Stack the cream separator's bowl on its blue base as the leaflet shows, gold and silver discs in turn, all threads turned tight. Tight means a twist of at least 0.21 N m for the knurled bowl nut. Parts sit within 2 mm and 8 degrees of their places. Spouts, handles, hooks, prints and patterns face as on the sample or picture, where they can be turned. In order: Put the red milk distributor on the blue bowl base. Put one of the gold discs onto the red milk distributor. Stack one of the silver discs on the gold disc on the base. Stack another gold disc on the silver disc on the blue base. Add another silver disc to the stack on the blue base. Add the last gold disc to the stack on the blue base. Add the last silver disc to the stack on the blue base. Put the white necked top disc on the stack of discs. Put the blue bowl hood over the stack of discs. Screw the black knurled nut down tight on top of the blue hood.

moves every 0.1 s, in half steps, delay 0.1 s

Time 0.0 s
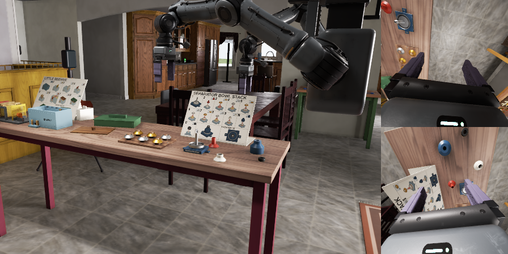C514 R571554633500600500458500409094e638455655 L479536568500600500459500409094e538471519

hold
B502503502
B507512506
B513524512
B520535518
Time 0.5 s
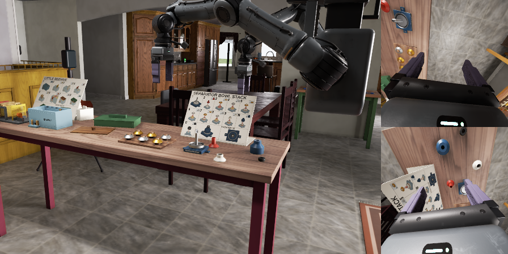C514 R567554630500600500460500409094e635455654 L476536564500600500460500409094e536471517

B525544523
B528550526
B529553528
B529553528
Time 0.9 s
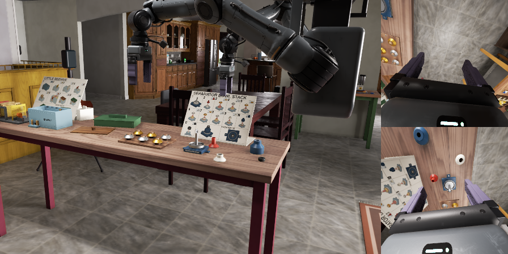C514 R542554611500600500466500406094e611455641 L455536538500600500466500406094e521471498

B527550527
B524545524
B520537519
B515527514
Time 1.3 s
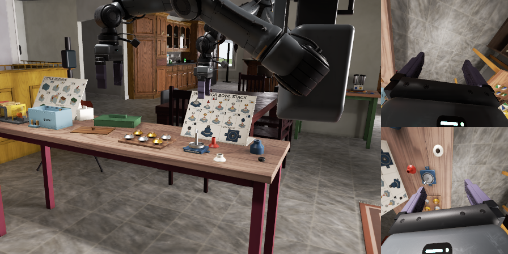C514 R517554588500600500474500403094e582455623 L437536509500600500474500403094e504471473

B509515508
hold
hold
hold
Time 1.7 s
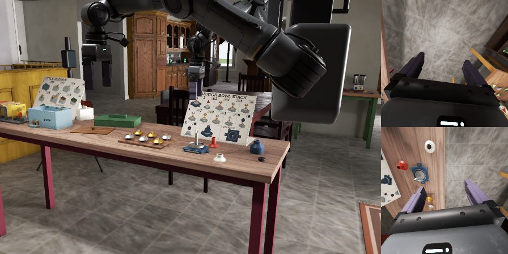C514 R511554582500600500476500403094e572455616 L432536501500600500476500403094e499471464

hold
hold
hold
R508516517e502524526
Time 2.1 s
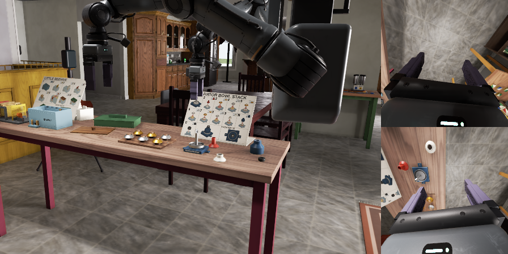C514 R511554582500600500476500403094e573455617 L432536501500600500476500403094e499471465

R517534536e505552553
R525550555e514564562
R530562569500500500460e525558555
R533570575500500500460e532552547
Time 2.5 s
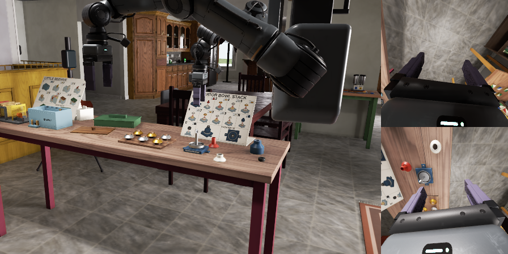C514 R515563591500600500476500403094e575464626 L432536501500600500476500403094e499471465

R533570577500500500460e536552544
R535570578
R535572578
R533570575502500500460
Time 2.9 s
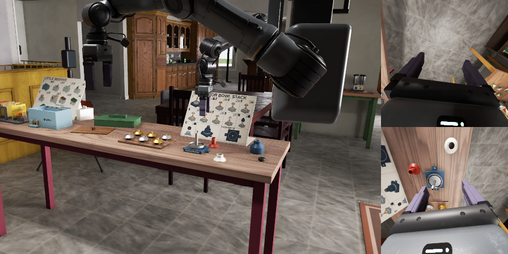C514 R523578609500600499476499403074e582476636 L432536501500600500476500403094e499471465

R533570575502500500471
R535570578
R535570578
R533568575
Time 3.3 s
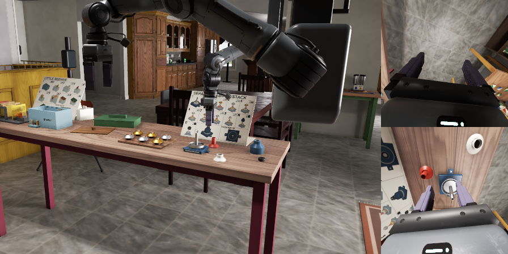C514 R530594625500600499476500403047e591488642 L432536501500600500476500403094e499471465

R530564569
R523550554
R517534538
R508516521
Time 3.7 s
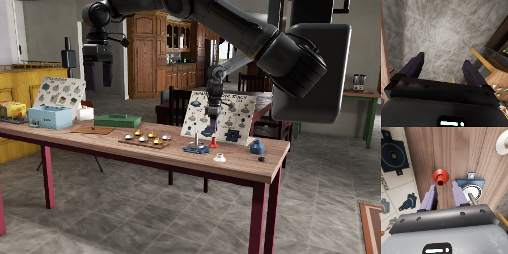C514 R536607639500600500476500403038e598497645 L432536501500600500476500403094e499471465

hold
hold
hold
R498518500
R498536500
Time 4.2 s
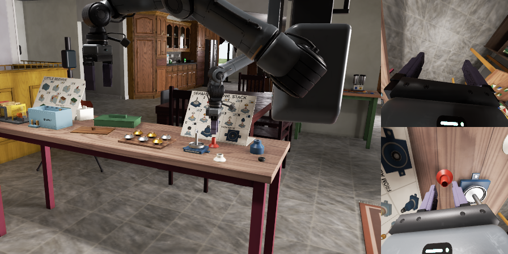C514 R537608641500600500476500403038e599499646 L432536501500600500476500403094e499471465

R498546500
R498544502
R500538500
R500528500500500502497
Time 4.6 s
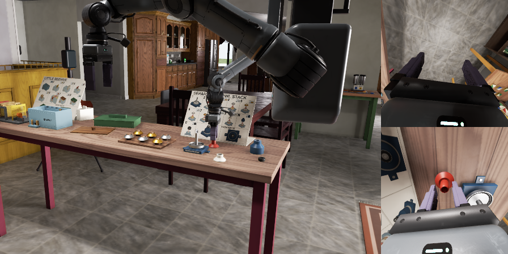C514 R536617641501600500476500403038e593500646 L432536501500600500476500403094e499471465

R498516500
R500506500500500500500
R500500500
R500498500500500500497
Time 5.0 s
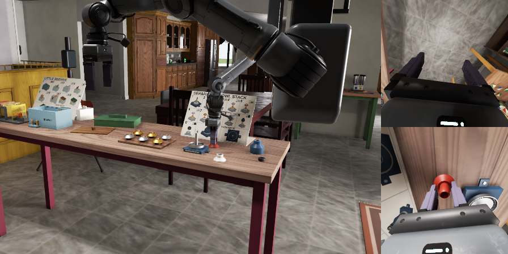C514 R536621641500600500476500403035e591501646 L432536501500600500476500403094e499471465

hold
R500500500500500500497
hold
R500500500500500500497
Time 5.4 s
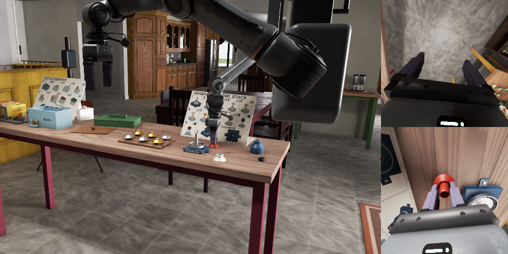C514 R536621641500600500476500403029e591501646 L432536501500600500476500403094e499471465

hold
R500500500500500500497
hold
R500500500500500500497
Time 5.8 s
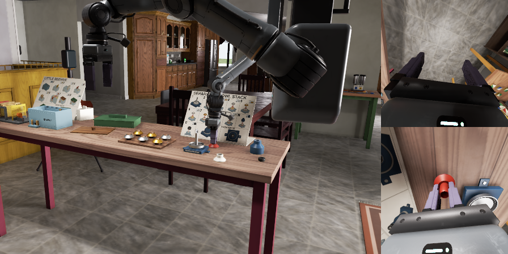C514 R536621641500600500476500403023e591501646 L432536501500600500476500403094e499471465

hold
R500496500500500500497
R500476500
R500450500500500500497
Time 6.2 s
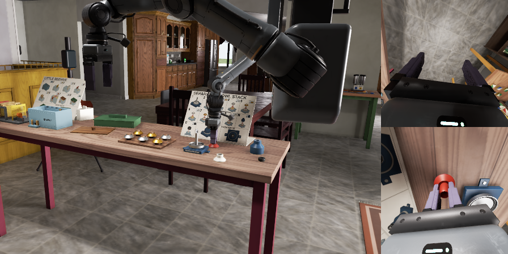C514 R536620641500600500476500403022e592501646 L432536501500600500476500403094e499471465

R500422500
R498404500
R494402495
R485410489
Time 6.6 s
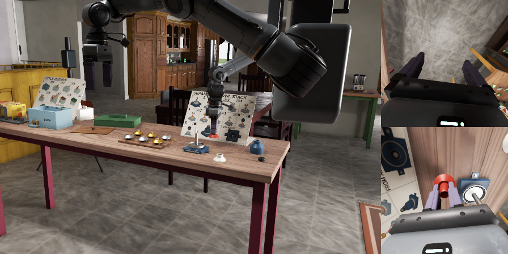C514 R536602641499600500476500403022e602498645 L432536501500600500476500403094e499471465

R464436473
R442464456500500498497
R427488443500500500497
R421500441
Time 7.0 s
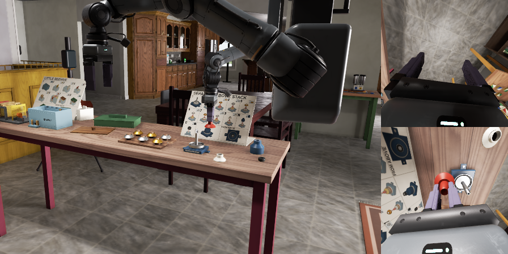C514 R526590633500600501476501403021e589487642 L432536501500600500476500403094e499471465

R436504450498500500500
R455502466
R477502484
R492500495
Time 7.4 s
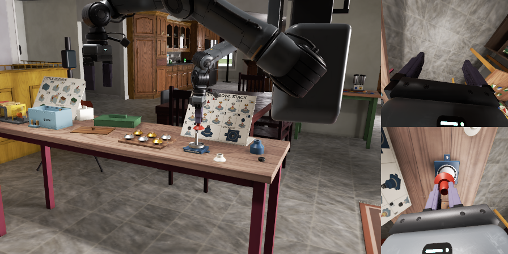C514 R514591624500600500476500403021e576483638 L432536501500600500476500403094e499471465

hold
hold
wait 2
R502500500
hold
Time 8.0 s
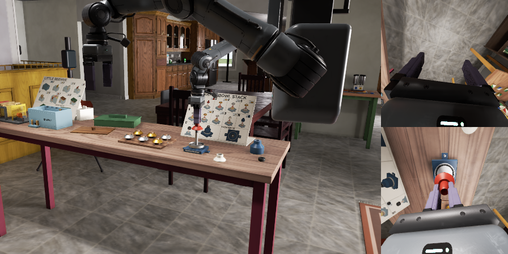C514 R514591623500600500476500403021e576483638 L432536501500600500476500403094e499471465

hold
hold
R498506500
R496514500
R498524500
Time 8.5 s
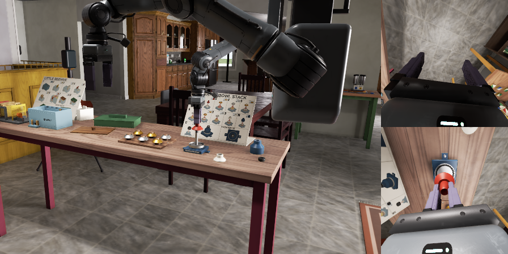C514 R514592623500600500476500403021e575483638 L432536501500600500476500403094e499471465

R500532500
R500546500
R500556500
R500556500
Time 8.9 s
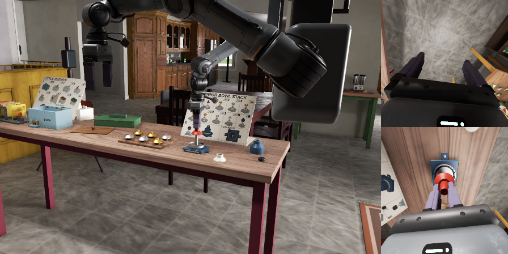C514 R513599623500600500476500403021e573486638 L432536501500600500476500403094e499471465

R500550500
R500538500
R500524500500500500510
R500510500
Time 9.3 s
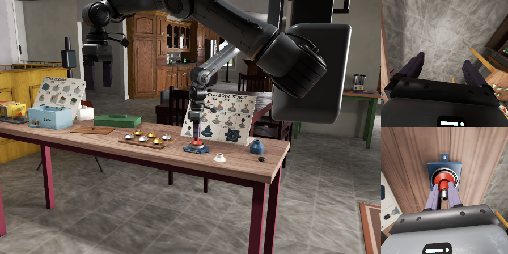C514 R514610623500600500476500403021e568491638 L432536501500600500476500403094e499471465

R500504500
hold
hold
hold
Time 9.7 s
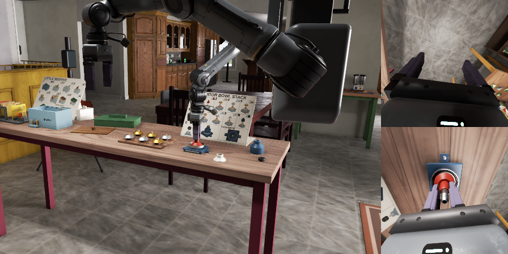C514 R514611623500600500476500403032e567492638 L432536501500600500476500403094e499471465

hold
hold
R500482500500500500538
R500462500
R500446500
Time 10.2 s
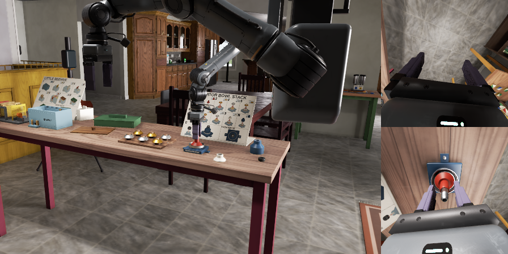C514 R514608623500600500476500403053e568491638 L432536501500600500476500403094e499471465

R500440500
R500448500
R500462500
R500480500
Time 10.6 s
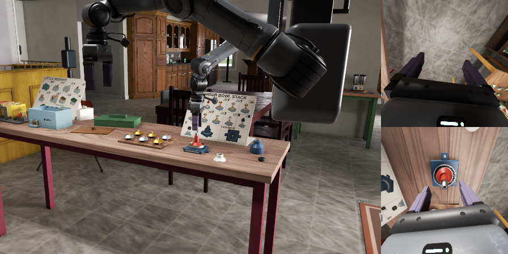C514 R513596623500600500476500403069e574485638 L432536501500600500476500403094e499471465

hold
hold
R500500500
R500490500e502492502 L500490500e500490500
R500474500e502476502 L500474500e500474500
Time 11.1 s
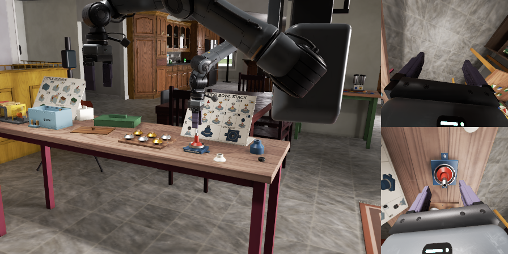C514 R514595623500600500476500403069e574484638 L432536501500600500476500403094e499471465

R500458500e502460500 L500458500e502460502
R500450500e504456500 L500450500e503458506
R500452500e504456500 L500450502e503458508
R500458500e500458500 L500458502e502458504
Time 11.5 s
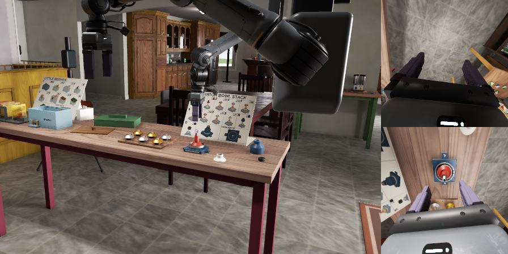C514 R514585623500600500476500403069e575477638 L432526501500600500476500403094e500463465

R500466500e498462500 L500466500e498462496
R500480500e494470501 L500480498e493470489
hold
R500500500
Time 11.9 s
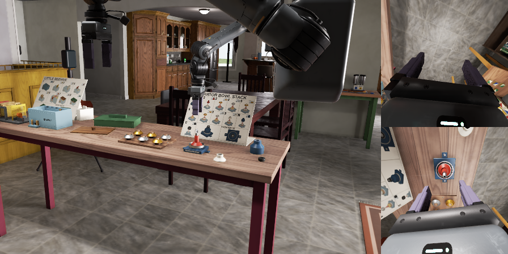C514 R514579623500600500476500403069e574469638 L432520501500600500476500403094e499455465

hold
hold
hold
B499499502
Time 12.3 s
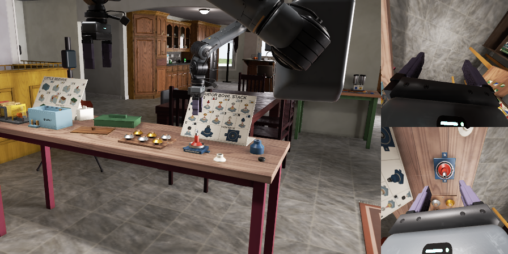C514 R513579623500600500476500403069e574469638 L432520501500600500476500403094e499455465

B498498507
B496496516
B494493525
B492491533
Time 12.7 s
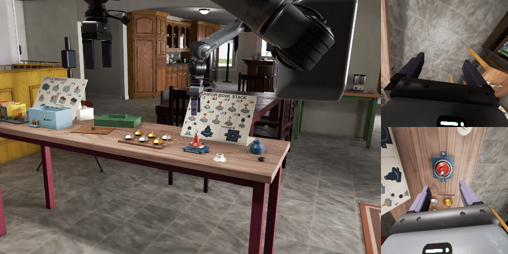C514 R511579622500600500479500402069e572469638 L434520497500600500479500402094e501455463

B490489540
B489488547
B487486554
B486484560
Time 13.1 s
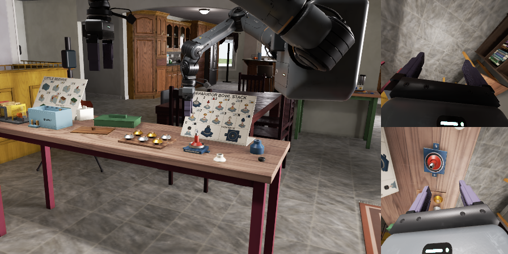C514 R501579614500600500492500400069e560469638 L441520480500600500492500400094e511455456

B485482566
B484481570
B483480574
B482479577
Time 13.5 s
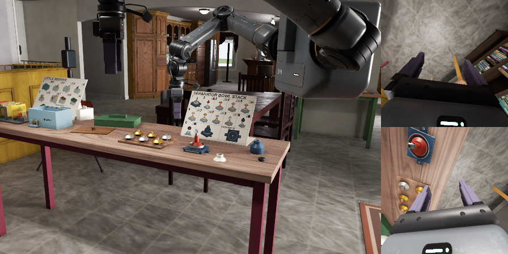C514 R488579599500600500513500401069e542469635 L457520456500600500513500401094e529455447

B481478580
B481478581
B481477582
B482477581
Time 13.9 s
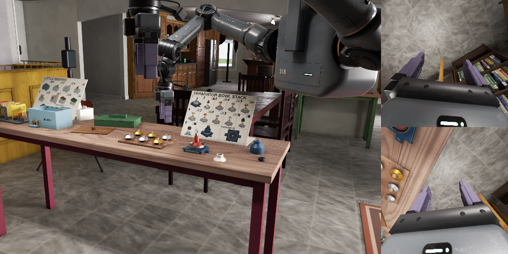C514 R477579578501600500536500407069e520469627 L482520432500600500536500407094e554455441

B482478580
B482479578
B483480575
B484481571
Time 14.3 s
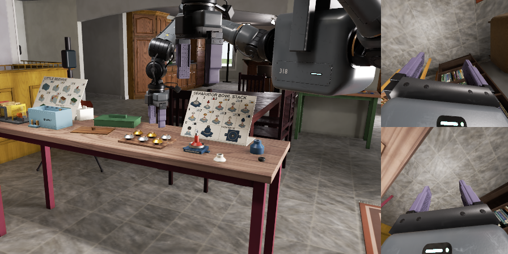C514 R471579556501600500558500418069e501469613 L511520415500600500558500419094e579455441

B485482566
B486484561
B487485555
B488487549
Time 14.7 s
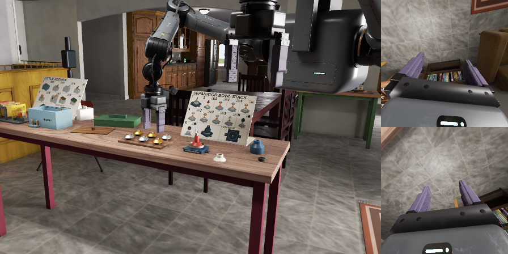C514 R470579537500600500573500431069e488469598 L537520406500600500573500432094e600455446

B490489542
B492491533
B494493525
B496496518
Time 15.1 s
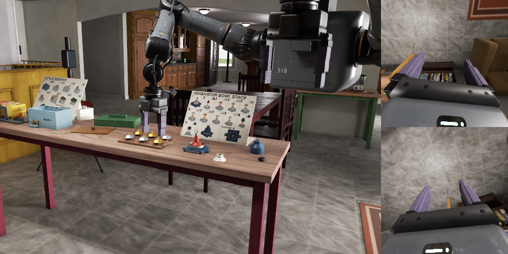C514 R472579526500600500581500441069e482469588 L554520404500600500581500441094e613455451

B498499510
hold
hold
hold
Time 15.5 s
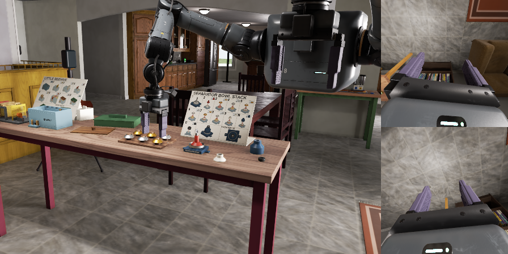C514 R473579523500600500582500443069e481469584 L558520404500600500582500443094e616455453

hold
hold
R494504524
R487510551
R481516579
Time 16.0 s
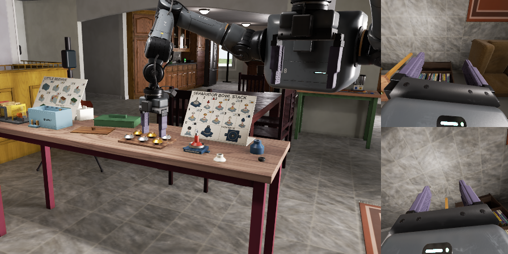C514 R472579525500600500582500443069e481469587 L558520403500600500582500443094e616455453

R475518594
R475520600
R477520596e520572608
R481518581e522574588
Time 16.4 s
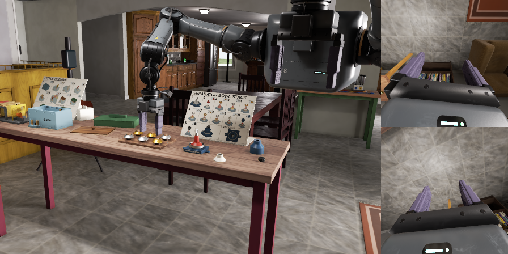C514 R467583544500600500582500443069e482477607 L558520404500600500582500443094e616455453

R486514561e521538558
R487510549e518480528
R487508551e515450507
R484512565
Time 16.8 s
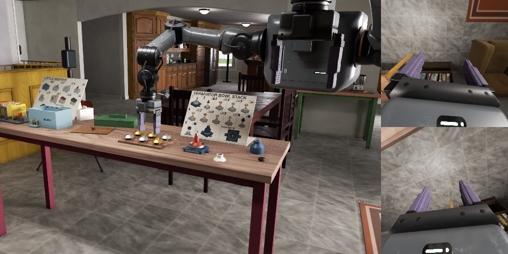C514 R463587558500600500582499443069e486485620 L558520404500600500582500443094e616455453

R478518584
R475520602
R474520610
R474520610
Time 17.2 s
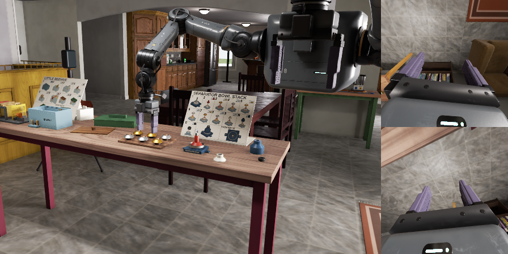C514 R459590576500600500582500443069e491473623 L558520404500600500582500443094e616455453

R474520608
R474522608
R474522608
R474522606
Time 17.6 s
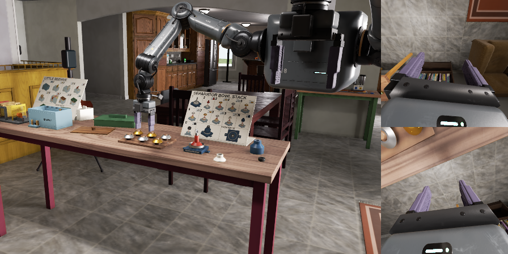C514 R453595600501600500582500443069e495468625 L558520404500600500582500443094e616455453

R472520606
R472522606
R474522608
R476522606
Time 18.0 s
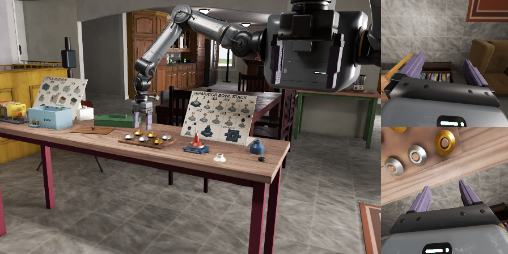C514 R446600624500600500582500443069e495470627 L558520404500600500582500443094e616455453

R474520606
R472522606
R472522608
R474522604
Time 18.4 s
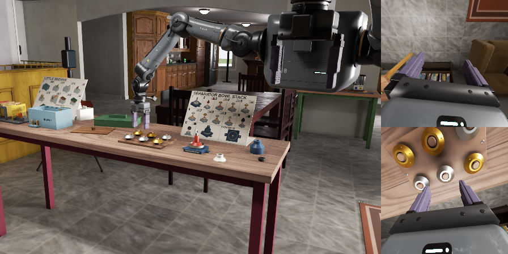C514 R440604647501600500582499443069e493479629 L558520404500600500582500443094e616455453

R475522602
R478518590
R484514569
R488508543
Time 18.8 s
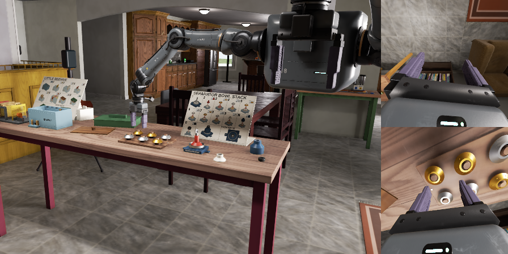C514 R435609671501600500582499443069e491499630 L558520404500600500582500443094e616455453

R494504518
hold
hold
hold
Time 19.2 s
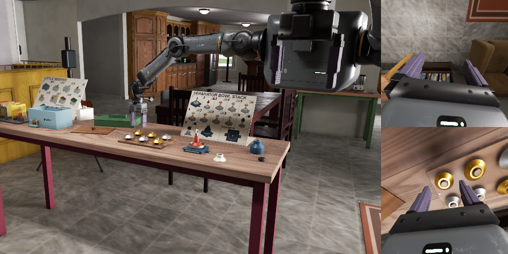C514 R433610675500600500582500443069e491501630 L558520404500600500582500443094e616455453

hold
hold
hold
R502500498
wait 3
